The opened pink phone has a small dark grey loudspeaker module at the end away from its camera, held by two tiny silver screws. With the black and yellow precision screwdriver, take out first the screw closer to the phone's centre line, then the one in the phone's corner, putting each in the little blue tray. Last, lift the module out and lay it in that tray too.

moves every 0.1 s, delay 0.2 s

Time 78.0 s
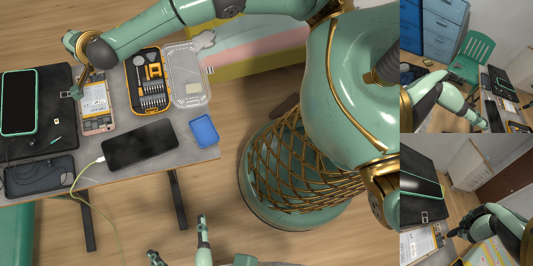C573 R443688344496599510430490571005t512531604i520549605m505547604e513630341 L494664252462545581578468554080t513510603i518411604m503411605e573607242

R502499501
R501498501t501509497m500496498
R501498501496499503500e499497507
R502499501493499505500
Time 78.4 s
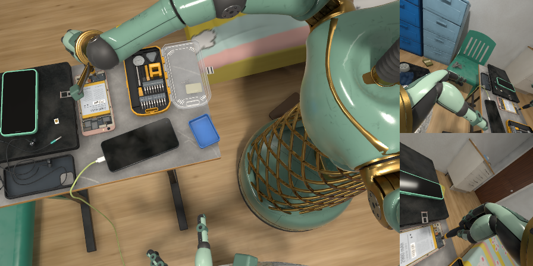C573 R443688343496599510430490571005t512531604i520549605m505547605e513630341 L494664251462545581578468554080t513510603i518411604m503411605e573607242

R502500501495499504500
hold
hold
hold
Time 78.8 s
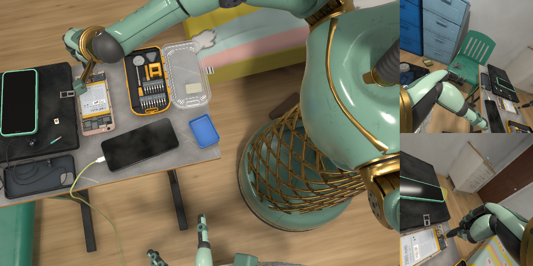C573 R443688343491600504429491570005t512530604i520549605m505547604e514627343 L494663252462545581578468554080t513510603i518411604m503411605e573607242

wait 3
R501501502
hold
R501500501
hold
hold
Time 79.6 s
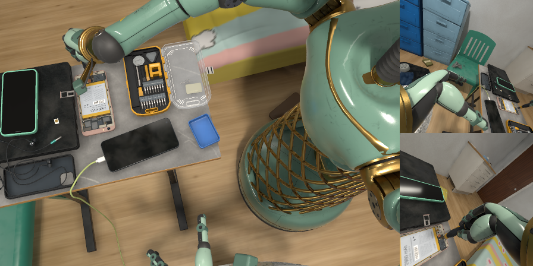C573 R442688343491600504429491570005t512530604i520549605m505547604e514627343 L494664252462545581578468554080t513510603i518411604m503411605e573607242

hold
hold
hold
hold
R501500500
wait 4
R502500502
hold
hold
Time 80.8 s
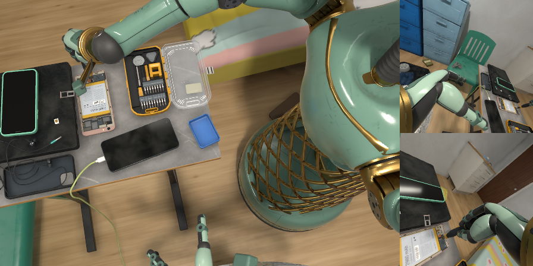C573 R442688343491600504429491570005t512530604i520549605m505547604e514627343 L494664252462545581578468554080t513510603i518411604m503411605e573607242

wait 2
R501501501
R501502501
R501502501
hold
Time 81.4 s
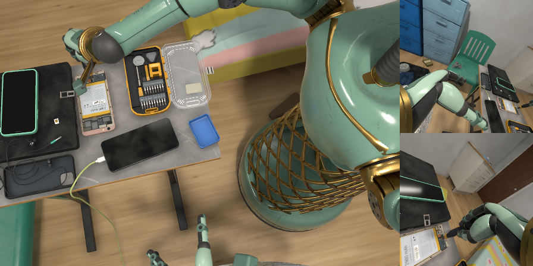C573 R442688343491600504429491570005t512530604i520549605m505547604e514628343 L494663252462545581578468554080t513510603i518411604m503411605e573607242

R501502501
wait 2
R501502501500494500500
R501502501500487500500m500497499
R502502502501480500500
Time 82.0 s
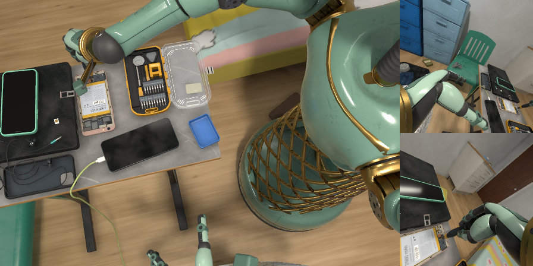C573 R442688343491599504428491569005t512530604i520549605m505547604e514627343 L494664251462545581578468554080t513510603i518411604m503411605e573607242

R502502502502474500500
R502502502502472500500
R501502502501471500500
R501502502501471500500
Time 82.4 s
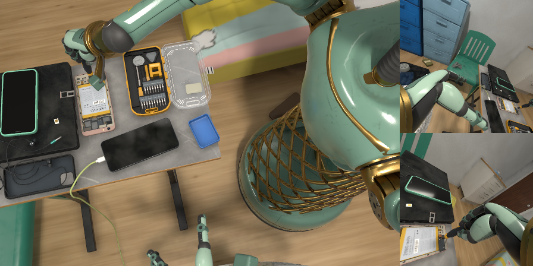C573 R443688343489599502410489542005t512531604i520549605m505547605e516622349 L494663251462545581578468554080t513510603i518411604m503411605e572607242

R501502502501471500500
R502502501501470500500
R501503501502471500500
R501503501502471500500
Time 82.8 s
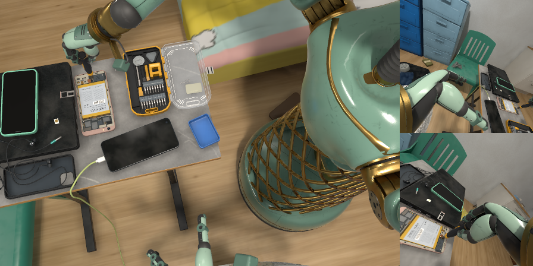C573 R443688343489599500401489499005t512531604i520549605m505547605e516622364 L494663251462545581578468554080t513510603i518411604m503411605e572607242

R501502502501471500500
R500502503501471500500
R500502503501471501500
R501502503501471501500
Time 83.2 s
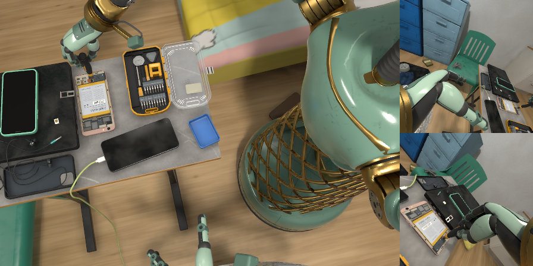C573 R443688343489599497410489457005t512531604i520549605m505547605e514634381 L494663252462545581578468554080t513510603i518411604m503411605e572607242

R501502502502471500500
R501502501502471500500
R501502500502471500500
R501502500501476500500
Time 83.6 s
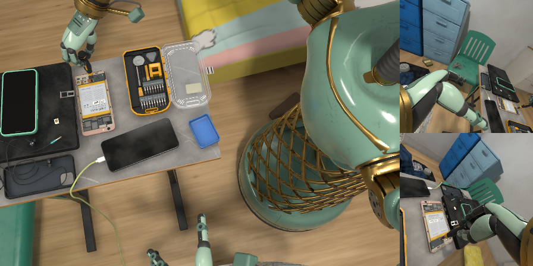C573 R442688344490599495437490423005t512531604i520549605m505547605e510645382 L494663252462545581578468554080t513510603i518411604m503411605e572607242

R502501500500483500500
R503498500500491500500
R503495499501498500500
R503495499500507500500
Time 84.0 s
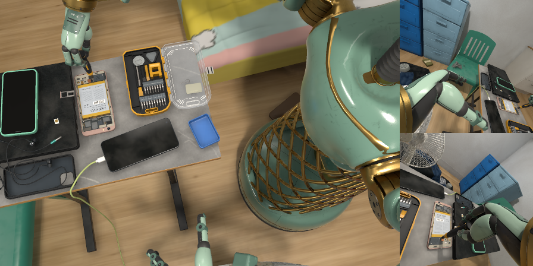C573 R442688344492599493464491407005t512531604i520549605m505547605e505650369 L494664252462545581578468554080t513510603i518411604m503411605e573607242

R504497500500514500500
R505499501499516500500
R504500500499517501500
R503500499499517500500
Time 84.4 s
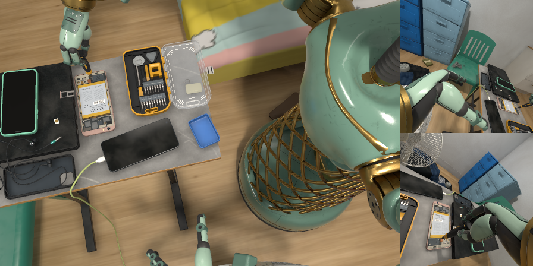C573 R442687344492600495452492413005t512531604i520549605m505547605e509646379 L494663252462545581578468554080t513510603i518411604m503411605e573607242

R502500499499517500500
R502499499499524500500e507487505
R502499498498533500500
R503500498497537500500
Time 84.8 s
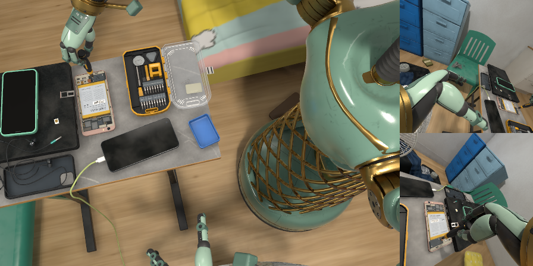C573 R442687344490599496430490429005t512531604i520549605m505547605e513640384 L494663252462545581578468554080t513510603i518411604m503411605e573607242

R503500497497538499500
R502500499497539499500e504463446
R501499501498542500500
R501498501498547500500
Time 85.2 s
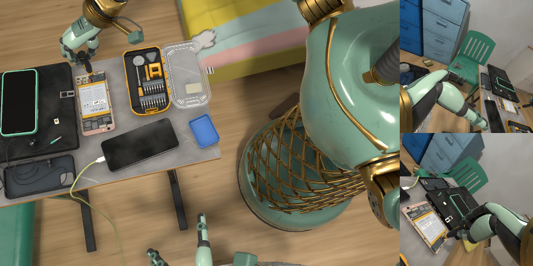C573 R443687343490599498403489477005t512531604i520549605m505547605e516623370 L494663252462545581578468554080t513510603i518411604m503411605e573607242

R500499500497551500500
R500500500497553500500
R501502499498543500500
R503504499498521500500
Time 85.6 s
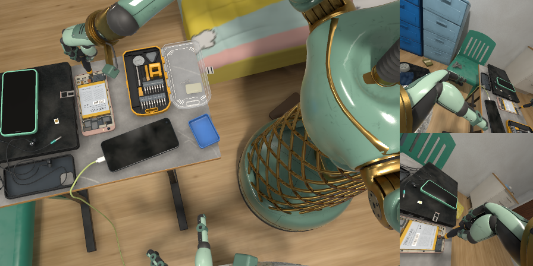C573 R442686344490599503413490548005t512531604i520549605m505547605e516623346 L494664251462545581578468554080t513510603i518411604m503411605e573607242

R503504500
hold
hold
hold
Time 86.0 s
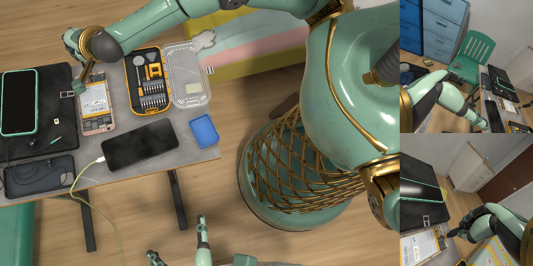C573 R442687343490599503430491571005t512531604i520549605m505547605e514627342 L494664252462545581578468554080t513510603i518411604m503411605e573607242

R501501501
R501502502
hold
hold
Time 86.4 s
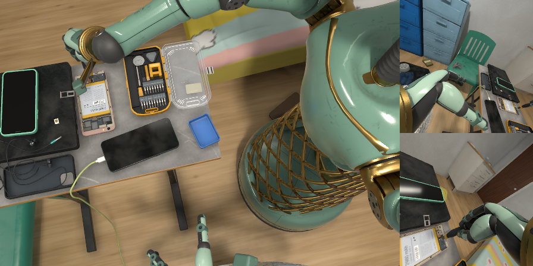C573 R442688343491599503430491570005t512531604i520549605m505547605e514627342 L494664251462545581578468554080t513510603i518411604m503411605e573607242

hold
hold
R501501501
R501503501
R501503501
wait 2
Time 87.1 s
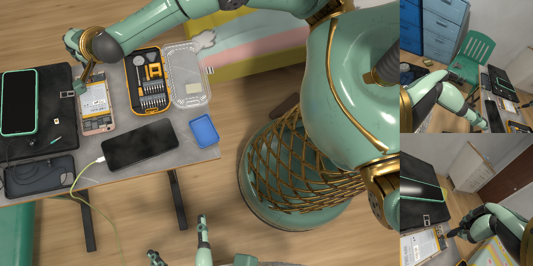C573 R442688343490599503430491570005t512531604i520549605m505547605e514627342 L494663251462545581578468554080t513510603i518411604m503411605e573607242

R501503501501494499500
R501502501501487499500e501495509
R502502501501480500500
R501502502501474500500
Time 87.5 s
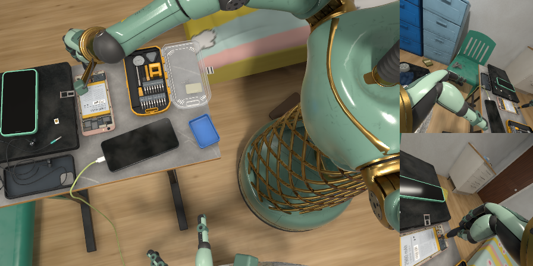C573 R443688343491599504425490566005t512531604i520549605m505547605e515626344 L494664251462545581578468554080t513510603i518411604m503411605e572607242

R501502502501472500500t502509497i498493497m500497499
R501502502501471500500
R502502501501471500500
R502502501501471500500
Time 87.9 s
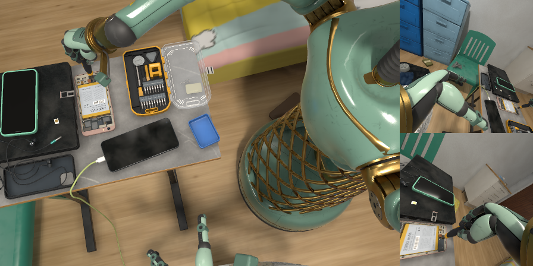C573 R443688344489599502406489533005t512530604i520549605m505547605e517621352 L494663252462545581578468554080t513510603i518411604m503411605e572607242

R501503501501470500500
R501503501501470500500
R501503502501471500500
R500502502501471500500
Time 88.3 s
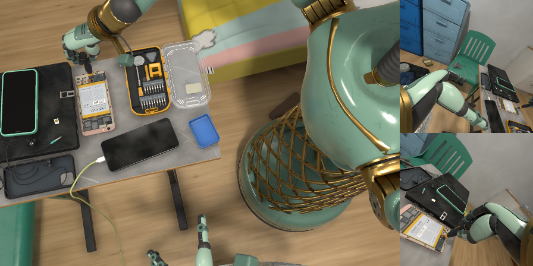C573 R443689343489599499401489489005t513530604i519549605m505547605e516624369 L494663251462545581578468554080t513510603i518411604m503411605e572607242

R500502502501471500500
R500502503501471500500
R501502503501471500500
R501502502501471501500
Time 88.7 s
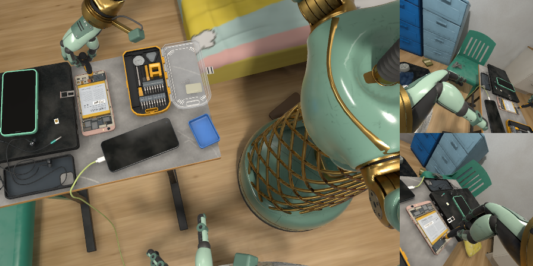C573 R443689344490599497415490448005t513530604i519549605m505547605e513637383 L494663252462545581578468554080t513510603i518411604m503411605e572607242

R501502501501471501500
R500502501502472500500
R501502500501477500500i499494498
R502501499500483500500
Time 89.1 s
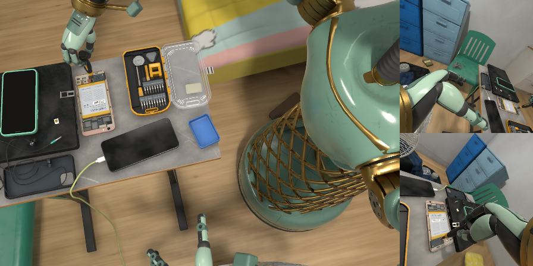C573 R442689344492599495446491417005t513530604i519549605m505547605e508647378 L494663252462545581578468554080t513510603i518411604m503411605e572607242

R502498500500491500500
R503495500
R503495500501505500500
R504497500500511500500
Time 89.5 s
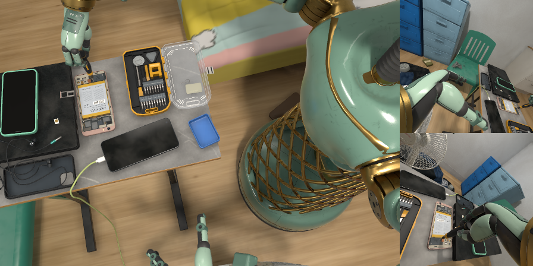C573 R442688344493600493464491407005t513530604i520549605m505547605e505650368 L494664252462545581578468554080t513510603i518411604m503411605e573607242

R505499500499514500500
R504500500499514500500
R503500499499513500500
R502500499499513500500
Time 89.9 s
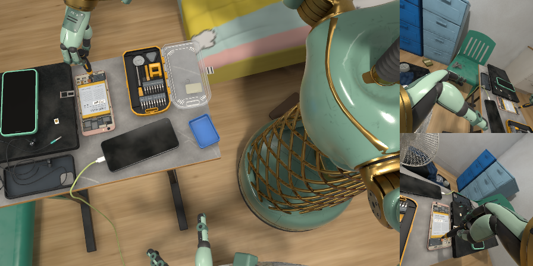C573 R442687344492600494449491414005t513530604i520549605m505547605e509645380 L494663252462545581578468554080t513510603i518411604m503411605e573607242

R502500499500513500500
R502500499500518500500e506491505
R502499499499528500500
R503500498498536500500
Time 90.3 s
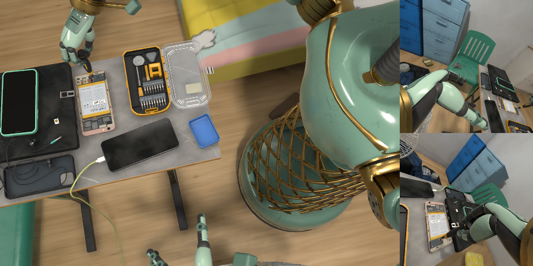C573 R442687344491600496432491427005t513530604i520549605m505547605e512641383 L494663252462545581578468554080t513510603i518411604m503411605e573607242

R503500497498539500500
R503500498498539500500
R502500500498541500500
R501499501497547500500
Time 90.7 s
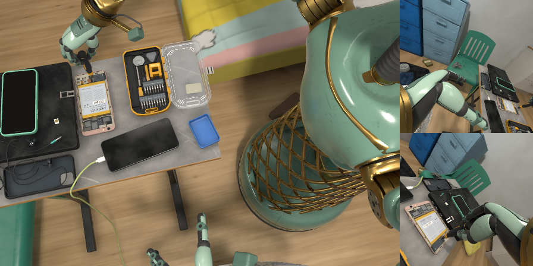C573 R443687343490599499405490472005t513530604i520549605m505547605e516625372 L494663252462545581578468554080t513510603i518411604m503411605e573607242

R500499501497551500500
R500499500498553500500t500509497
R501501499498548500500
R502504499498528500500
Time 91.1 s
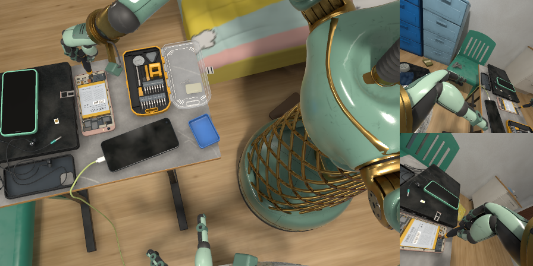C573 R442687344490599503410490542005t513530604i520549605m505547605e516623347 L494664251462545581578468554080t513510603i518411604m503411605e573607242

R502504500
hold
hold
hold
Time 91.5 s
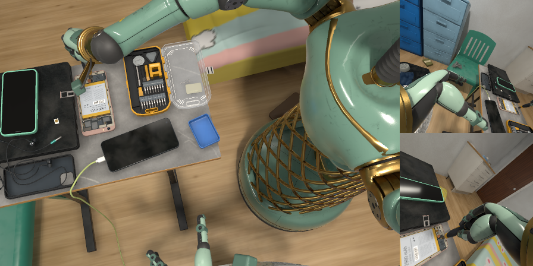C573 R442688343491600504430491571005t512530604i520549605m505547605e514627343 L494664252462545581578468554080t513510603i518411604m503411605e573607242

hold
R502501501
R502502501
hold
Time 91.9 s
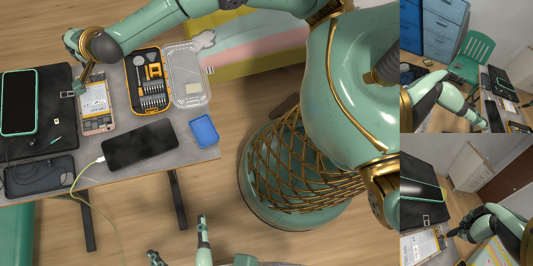C573 R443688343491600504430491571005t512530604i520549605m505547605e514627342 L494664251462545581578468554080t513510603i518411604m503411605e573607242

hold
hold
hold
R502500501
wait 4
R501501501
R501502501
R501502501500499500500
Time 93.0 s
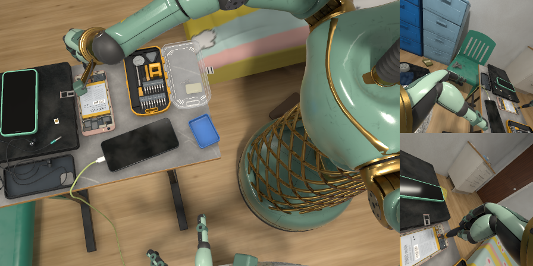C573 R443688343491600504430491571005t512530604i520549605m505547605e514627342 L494664252462545581578468554080t513510603i518411604m503411605e573607242

R501502501500492500500
R501502502501484500500
R502502502502474500500
R502502502502466500500
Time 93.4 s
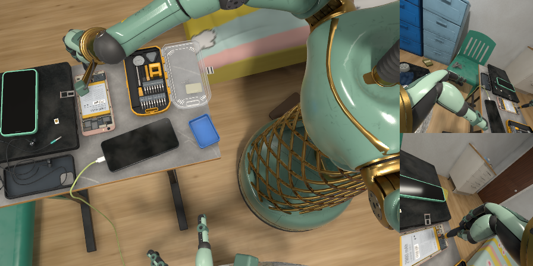C573 R443688343491599504424490564005t512530604i520549605m505547605e515625344 L494663251462545581578468554080t513510603i518411604m503411605e573607242

R502502502502463500500
R502502502502462500500
R501502501502462500500
R501503500502462500500
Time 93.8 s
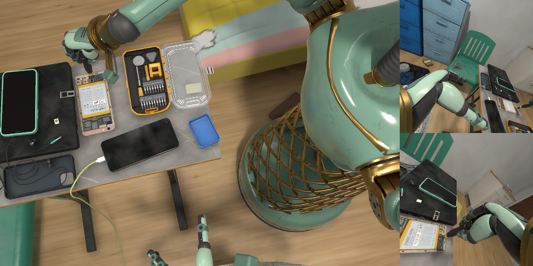C573 R443688344489599503402488519005t512530604i520549605m505547605e517620355 L494663251462545581578468554080t513510603i518411604m503411605e572607242

R501503501502462500500
R500502503502462500500
R500502504502462500500
R500502504502462500500
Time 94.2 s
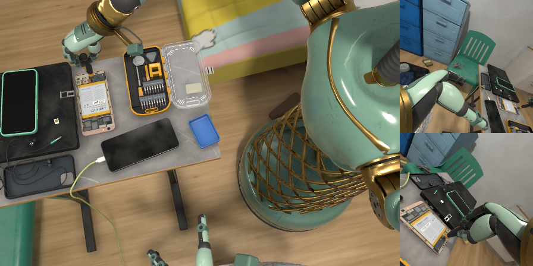C573 R443689343488599499408489462005t512530604i520549605m505547605e514632379 L494663252462545581578468554080t513510603i518411604m503411605e572607242

R501501503502462500500
R501501502502463501500
R501502500501470501500
R502501499501478500500
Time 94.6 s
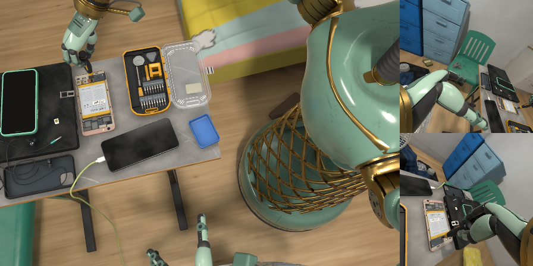C573 R443688344489599497443491418005t512530604i520549605m505547605e509646380 L494663252462545581578468554080t513510603i518411604m503411605e572607242

R503498499500488500500
R503495500500497500500
R502495501500508500500
R503497500499516500500
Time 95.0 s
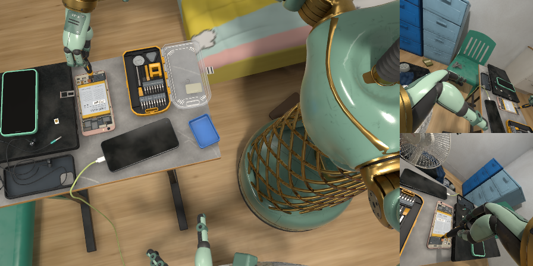C573 R442688344490599494467491406005t512530604i520549605m505547605e506649372 L494664252462545581578468554080t513510603i518411604m503411605e573607242

R504499499499519500500
R503499499499520500500
R503500499499520500500
R502500499498526500500e508486507
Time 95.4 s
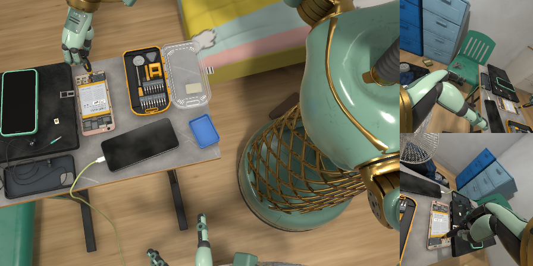C573 R442687344489599496446491416005t512530604i520549605m505547605e511643382 L494663252462545581578468554080t513510603i518411604m503411605e573607242

R502500498498534500500
R502500498497538499500
R503500497497538499500
R502500499497539499500
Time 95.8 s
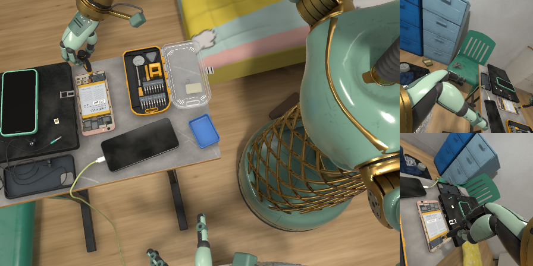C573 R443687344489599499415490448005t512530604i520549605m505547605e515632381 L494663252462545581578468554080t513510603i518411604m503411605e573607242

R501499501497542500500
R500499501497548500500
R500499501497552500500
R500500500497553500500
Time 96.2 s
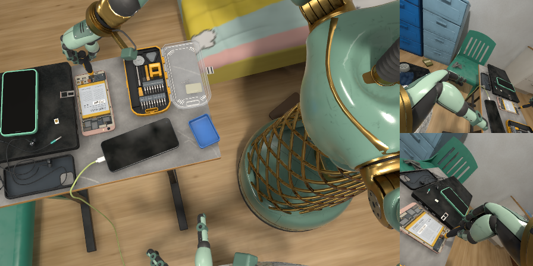C573 R443687344490599502401489507005t512530604i520549605m505547605e517620356 L494663252462545581578468554080t513510603i518411604m503411605e573607242

R501502499497545499500
R502504499498524499500t502509497i499494498m500496498
R502504500
hold
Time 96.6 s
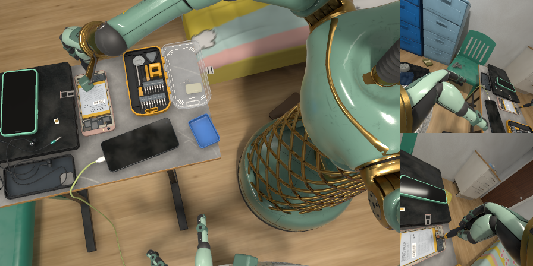C573 R442687343492600504428491569005t512530604i520549605m505547605e514628343 L494664251462545581578468554080t513510603i518411604m503411605e573607242

R502500501500500500500
R502500501
hold
hold
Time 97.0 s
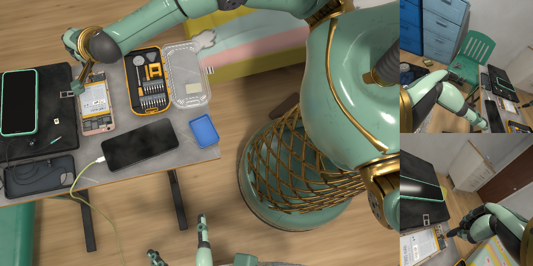C573 R442688343492600504430491571005t512530604i520549605m506547605e514628343 L494663252462545581578468554080t513510603i518411604m503411605e573607242

R501501501
hold
hold
hold
hold
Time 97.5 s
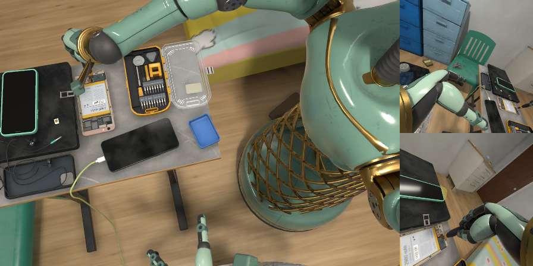C573 R442688343492600504430492571005t512530604i520549605m506547605e514628342 L494664252462545581578468554080t513510603i518411604m503411605e573607242

R501500501
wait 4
R501501501
R501502501
R502502501
R502503501500499500500
R501503501500492500500
R501502501501483500500
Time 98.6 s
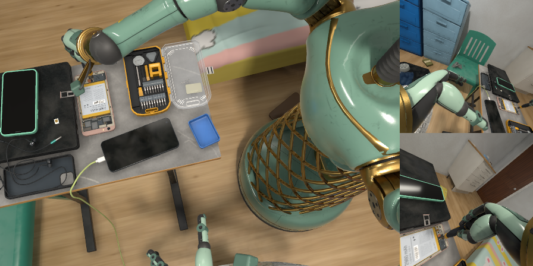C573 R442688343492600504430491571005t512530604i520549605m506547605e513628342 L494663251462545581578468554080t513510603i518411604m503411605e573607242

R501502502501474500500
R501502503501466500500
R502502502501463500500e502490532
R502502502502462500500
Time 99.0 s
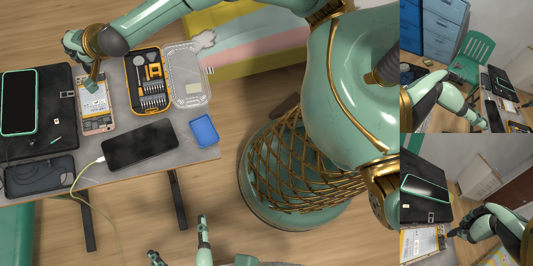C573 R442688343491600503412490546005t513530604i520549605m506547605e516623349 L494664251462545581578468554080t513510603i518411604m503411605e572607242

R501503501502461500500
R501503500501462500500
R501503501501462500500
R500503503502462500500
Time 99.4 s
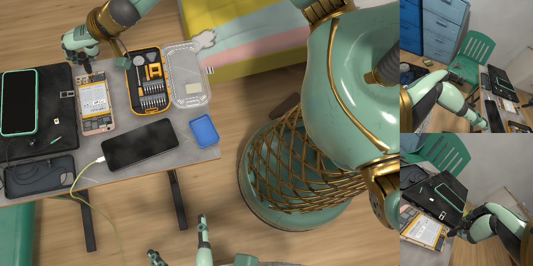C573 R443689343490599501401490490005t513530604i520549605m506547605e515624369 L494663251462545581578468554080t513510603i518411604m503411605e572607242

R500502504502462500500
R500502504501462500500
R500502503501464500500
R500502502501466500500
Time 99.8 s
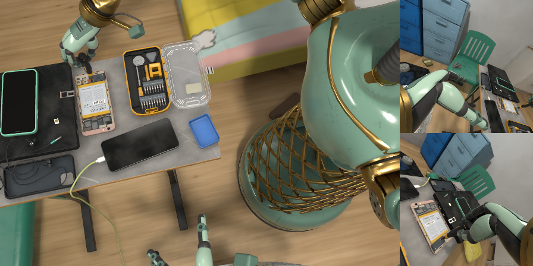C573 R442689344490600498422491437005t513530604i520549605m506547605e512641383 L494663252462545581578468554080t513510603i518411604m503411605e572607242

R501502501501473501500
R502502500500483501500
R502502500501489500500
R503501500501491500500e489514459
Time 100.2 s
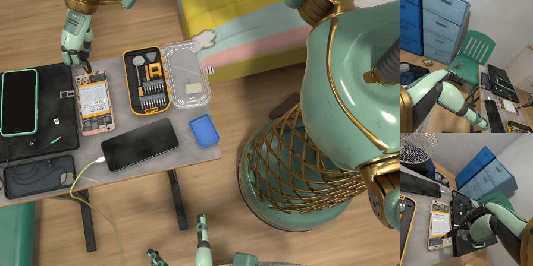C573 R442688344491599495457492410005t513530604i520549605m506547605e506648374 L494664252462545581578468554080t513510603i518411604m503411605e572607242

R504498500500495500500
R503495499500500500500e500498501
R503495501500506500500e506489528
R505497501499511500500
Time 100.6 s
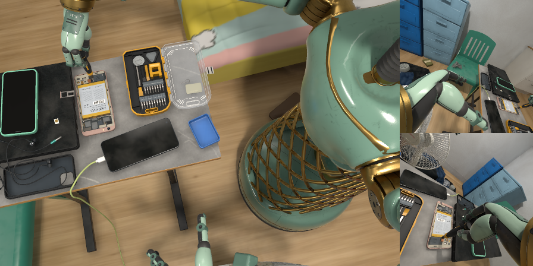C573 R442688344492600494466492406005t513530604i520549605m506547605e504651366 L494664252462545581578468554080t513510603i518411604m503411605e573607242

R505499500499513501500
R504500499499513500500
R503500498499512500500
R503500498499512500500
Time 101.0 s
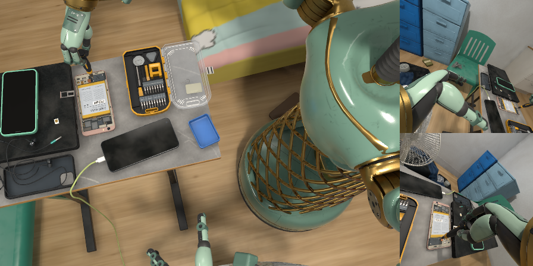C573 R442687344491599495451491413005t513530604i520549605m506547605e509645379 L494663252462545581578468554080t513510603i518411604m503411605e573607242

R502500499499513500500
R502500500500515500500
R502500499499524500500
R503500498498534500500
